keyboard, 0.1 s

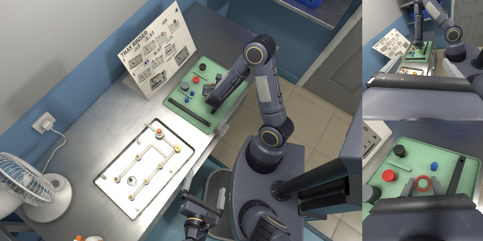R 197 1183 707, 11 69 72, 99 -1 -15, 46. L 100 841 146, 28 34 90, 86 34 -39, 110. Camera 1217, 2 92 40, 100 -2 0

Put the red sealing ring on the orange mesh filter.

R> a3 r12 s2 q3 x10
